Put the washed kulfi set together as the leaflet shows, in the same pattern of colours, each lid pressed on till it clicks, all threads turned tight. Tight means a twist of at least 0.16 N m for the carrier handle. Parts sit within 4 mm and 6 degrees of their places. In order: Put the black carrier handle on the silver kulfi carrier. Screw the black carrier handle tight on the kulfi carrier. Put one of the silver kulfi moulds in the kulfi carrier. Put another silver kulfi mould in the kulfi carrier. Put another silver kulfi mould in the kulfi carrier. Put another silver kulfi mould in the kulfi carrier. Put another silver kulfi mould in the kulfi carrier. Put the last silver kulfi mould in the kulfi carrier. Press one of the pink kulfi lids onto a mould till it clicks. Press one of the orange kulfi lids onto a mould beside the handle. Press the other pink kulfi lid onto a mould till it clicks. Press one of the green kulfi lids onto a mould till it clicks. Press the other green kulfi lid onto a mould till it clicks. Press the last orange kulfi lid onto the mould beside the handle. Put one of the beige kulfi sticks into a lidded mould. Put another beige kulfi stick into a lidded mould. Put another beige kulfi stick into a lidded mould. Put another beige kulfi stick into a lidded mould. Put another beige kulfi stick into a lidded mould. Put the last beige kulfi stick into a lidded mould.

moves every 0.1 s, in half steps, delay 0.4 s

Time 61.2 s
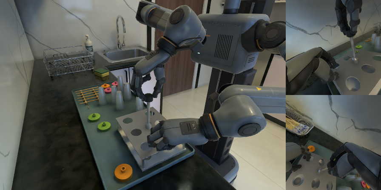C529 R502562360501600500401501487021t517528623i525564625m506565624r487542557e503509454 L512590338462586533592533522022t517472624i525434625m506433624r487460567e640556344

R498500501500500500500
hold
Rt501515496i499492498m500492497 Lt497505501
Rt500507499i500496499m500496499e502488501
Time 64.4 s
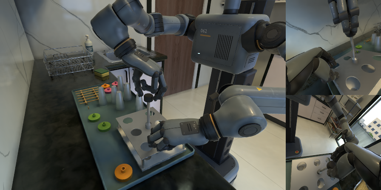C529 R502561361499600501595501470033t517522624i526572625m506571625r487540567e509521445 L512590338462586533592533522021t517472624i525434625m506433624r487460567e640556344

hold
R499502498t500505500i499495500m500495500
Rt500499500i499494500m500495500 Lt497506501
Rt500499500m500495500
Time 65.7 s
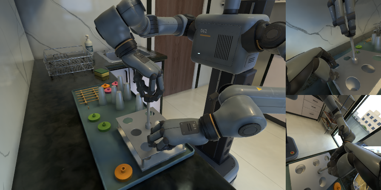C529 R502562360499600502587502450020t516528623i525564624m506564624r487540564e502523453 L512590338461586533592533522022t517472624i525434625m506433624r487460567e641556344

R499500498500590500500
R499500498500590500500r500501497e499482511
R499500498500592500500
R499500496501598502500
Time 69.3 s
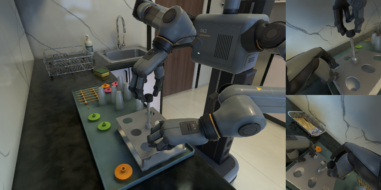C529 R502562360500600501421500439033t516522624i526571625m506572625r487540565e498507463 L512590338461586533592533522022t517472623i525434625m506433624r487460567e641556344

R498500499500410500500
R499500498499416498500
R499502498499446498500
R499502498499478498500
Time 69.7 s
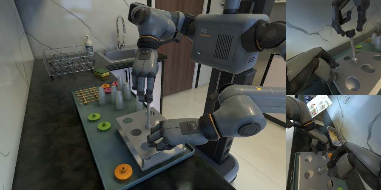C529 R502562360499600501483501401033t516522624i526571625m506572625r487541566e492511473 L512590338462586533592533522022t517472623i525434625m506433624r487460567e640556344

hold
hold
R501502498t500503500i500498500m500498500
R503502497t500506500i500495500m500495500
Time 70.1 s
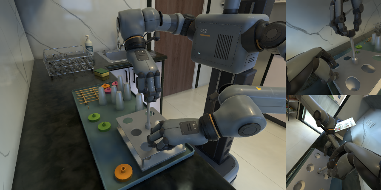C529 R502562360499600501539501408033t516522624i526572625m506572625r487541566e492518470 L512590338462586533592533522022t517472623i525434625m506433624r487460567e640556344

R501502498
Rt500505500i500495500m500495500
Rt501500500i500495500m500495500
Ri500495500m500495500
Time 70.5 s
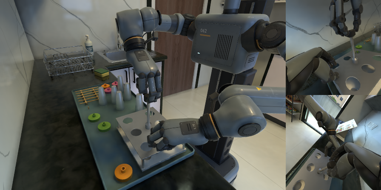C529 R502562360499600500541501409031t516523624i526571625m506571625r487541566e492519469 L512590338462586533592533522022t517472623i525434625m506433624r487460567e640556344

Rt501503500i500499500m500499500
R500502500500504500500t501517496i500495498m500495497r500500499
R498502501500520500500t503529490i499490496m500490495r500500497
R498502499500540500500t504536485i499484494m500485493
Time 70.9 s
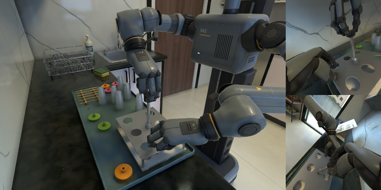C529 R503562360499600500541501409024t517525624i525565625m506566625r487541566e492519469 L512590338462586533592533522022t517472623i525434625m506433624r487460567e640556344

R499500498500548500500t504533486r500500497
R499500498500550500500t504533487m500484493r500500497
R499500496500550500500
R499500498500550500500r500500497
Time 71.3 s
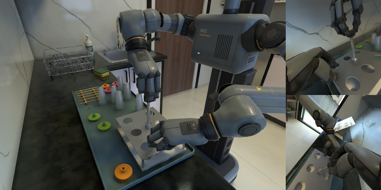C529 R502562360499600501531501405020t516528623i525564624m506565624r487541565e492518470 L512590338462586533592533522022t517472623i525434625m506433624r487460567e640556344

R499500498500550500500
R498502499500550500500m500483493r500500497
R498502499500550500500e510482485
R498500499500548500500
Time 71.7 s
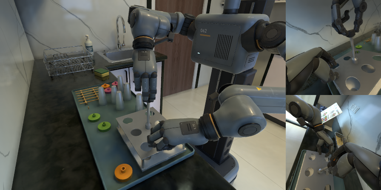C529 R503562360499600501494500400020t515528623i525564624m506565624r487541561e492513473 L512590338462586533592533522022t517472623i525434625m506433624r487460567e640556344

R496500499500538500500t509533487r500501498
R496502499500526500500
R496502501502518499500 Lt497507501
R498500501500492500500t512533487m500482492r500502499 L498500501500500500500
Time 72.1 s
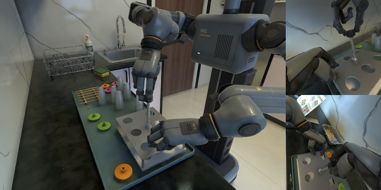C529 R503562360499600500458500409019t512529623i525563624m506566625r487541558e493510471 L512590338461586533592533522021t517472623i525434625m506433624r487460567e640556344

hold
hold
hold
Lt499504500
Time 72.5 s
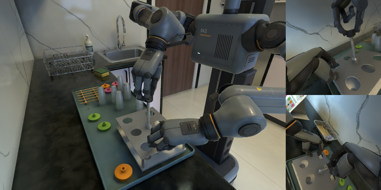C529 R503562359499600500444500417019t512529623i525563624m506566625r487542557e494509469 L512590338461586533592533522021t517472623i525434625m506433624r487460567e640556344

Rt505518495i499492498m500491497 Lt499503500
Rt500501500i500500501m500499500
Rt500499500i500501500m500501500 L500502500
R498500501t500499500i500502500m500501500 Lt500502500
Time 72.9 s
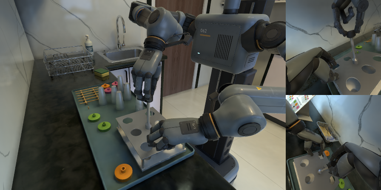C529 R503562359499600500449499414019t514528623i525563624m506566625r486543556e494509470 L512590338461586533592533522024t516475624i525434625m506433624r487460567e640556344

Rt501499499i500502499m500502499 L500496500t500501500
R500500500t501498500i500502500m500503500 L500484500
Rt502492500i501509500m500508500r500498504 L506468498497502497500t501499500
Rt503488500i501512500m500509500r500499505 L515456494491506492500t501497500
R501484502t502492500i501509500r500499505 L527452486487508489500
R501460502t502497500r500499506 L540454480483510486500
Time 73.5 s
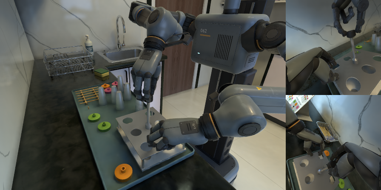C529 R502562360499600500449499414025t513525624i525566625m506568625r486543556e494509470 L512589338462586534592533522025t516476624i525434625m506433624r487460567e640555344

R496456524500504500500r500499505 L547458476483512484500
R488474566500508500500r500499504e484478561 L552462472483512484500
R480504595500510500500r500499503e477488586 L552466472483512484500
R476530605502510499500e477504592 L553470474482512482500
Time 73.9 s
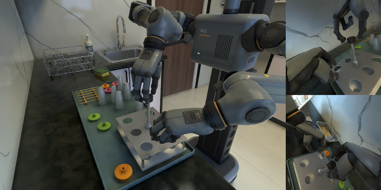C529 R502561360499600500449499414044t516516624i526577625m506576625r487542560e494509470 L515581336467590530594529517023t516474624i525434625m506433624r487460567e642549342

R478550604502510499500e480516591 L554474472482512482500
R481560599502510499500e486520589 L556478469483512484500
R481566593502510499500e491522586 L554484470485512484500
R482568589502510499500 L549490475485510485500
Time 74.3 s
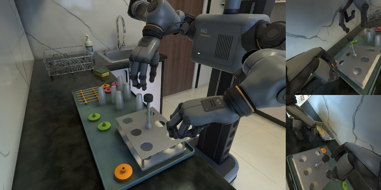C529 R500556371499600499445499417045t517516624i526577625m506577625r487541566e491505481 L527573329480596520598520506022t517473624i525434625m506433624r487460567e647539342

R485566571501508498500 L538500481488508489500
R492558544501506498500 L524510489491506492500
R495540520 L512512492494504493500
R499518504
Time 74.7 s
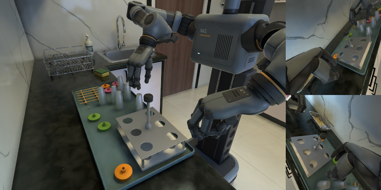C529 R496567393499600499438499421045t517516624i526577625m506577625r487540567e488509501 L539569323493599508600508495022t517473624i525434625m506433624r487460567e651531343

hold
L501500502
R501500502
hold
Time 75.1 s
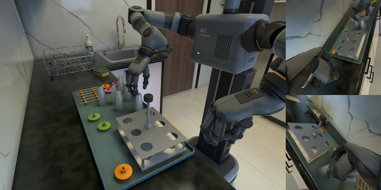C529 R493579404500600500435500424045t517516624i526577625m506577625r487540567e488515510 L545570320499600501599501490022t517473624i525434625m506433624r487460567e653528344

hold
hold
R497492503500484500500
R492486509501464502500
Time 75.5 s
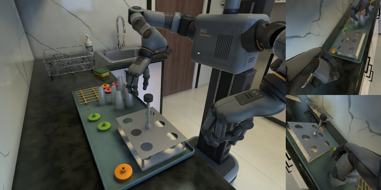C529 R494580404500600500435500424045t517516624i526577625m506577625r487540567e488515510 L545570319500600501599500490022t517473624i525434625m506433624r487460567e653528344

R483484520501446502500
R477486528500432500500e519472553
R475488528499430498500
R474492526500434500500
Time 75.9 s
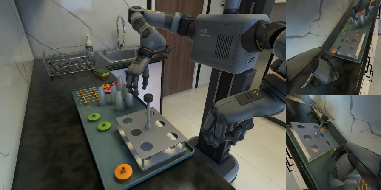C529 R493579404500600500442500419045t517516624i526577625m506577625r487540567e488514511 L545570319500600501599500490022t517473624i525434625m506433624r487460567e653528344

R474496524500434500500
R474498524500434500500
R474502526500432500500
R474506526500430500500
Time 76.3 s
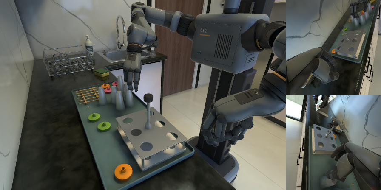C529 R489577410499600501487501401045t517516624i526577625m506577625r487540567e492510521 L545570320500600501599500490022t517473624i525434625m506433624r487460567e653528344

R479512523500436500500
R487518514500452500500
R493518506502470499500
R499510502
